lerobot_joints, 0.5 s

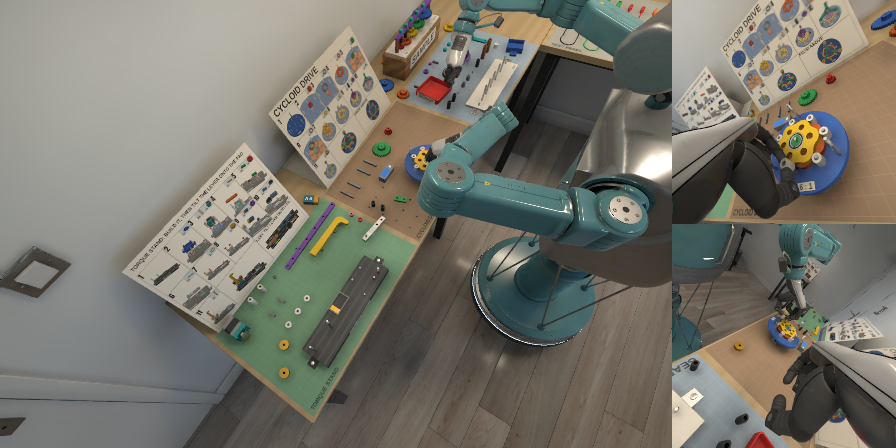R joints 99 41 -77 76 116 -80 -59, 565 -178 126, 0 0 -100, -6 100 0, 10, tips 18 29 106, 17 65 108, 6 43 74. L joints 112 24 -103 125 62 -100 127, 464 100 71, 0 0 -100, -89 -45 0, 2, tips 17 -34 106, 19 -57 108, 7 -44 64. Torso joints 210. Base. Camera 283 739 916, 36 -33 -87, -83 -55 -13
{"right_j1.pos": 98.6, "right_j2.pos": 40.8, "right_j3.pos": -77.0, "right_j4.pos": 76.5, "right_j5.pos": 116.2, "right_j6.pos": -79.5, "right_j7.pos": -58.9, "right_grip.pos": 10, "right_thumb_x.pos": 17.7, "right_thumb_y.pos": 28.9, "right_thumb_z.pos": 105.9, "right_index_x.pos": 17.5, "right_index_y.pos": 64.6, "right_index_z.pos": 108.0, "right_middle_x.pos": 6.1, "right_middle_y.pos": 43.1, "right_middle_z.pos": 73.7, "left_j1.pos": 111.6, "left_j2.pos": 24.3, "left_j3.pos": -103.4, "left_j4.pos": 125.1, "left_j5.pos": 61.9, "left_j6.pos": -100.1, "left_j7.pos": 127.0, "left_grip.pos": 2, "left_thumb_x.pos": 17.4, "left_thumb_y.pos": -33.7, "left_thumb_z.pos": 106.0, "left_index_x.pos": 18.7, "left_index_y.pos": -57.3, "left_index_z.pos": 108.0, "left_middle_x.pos": 6.8, "left_middle_y.pos": -44.1, "left_middle_z.pos": 64.2, "t1.pos": 210.1, "forward.pos": 0.0, "left.pos": 0.0, "turn_left.pos": 0.0}

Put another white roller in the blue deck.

{"right_j1.pos": 98.6, "right_j2.pos": 40.8, "right_j3.pos": -77.0, "right_j4.pos": 76.5, "right_j5.pos": 116.2, "right_j6.pos": -79.5, "right_j7.pos": -58.9, "right_grip.pos": 10, "right_thumb_x.pos": 17.6, "right_thumb_y.pos": 29.0, "right_thumb_z.pos": 105.9, "right_index_x.pos": 17.9, "right_index_y.pos": 64.5, "right_index_z.pos": 107.9, "right_middle_x.pos": 5.8, "right_middle_y.pos": 43.4, "right_middle_z.pos": 73.7, "left_j1.pos": 111.3, "left_j2.pos": 23.9, "left_j3.pos": -104.7, "left_j4.pos": 126.4, "left_j5.pos": 59.5, "left_j6.pos": -101.3, "left_j7.pos": 128.6, "left_grip.pos": 0, "left_thumb_x.pos": 17.6, "left_thumb_y.pos": -35.3, "left_thumb_z.pos": 105.0, "left_index_x.pos": 19.4, "left_index_y.pos": -53.3, "left_index_z.pos": 105.9, "left_middle_x.pos": 6.8, "left_middle_y.pos": -44.1, "left_middle_z.pos": 64.1, "t1.pos": 210.1, "forward.pos": 0.0, "left.pos": 0.0, "turn_left.pos": 0.0}
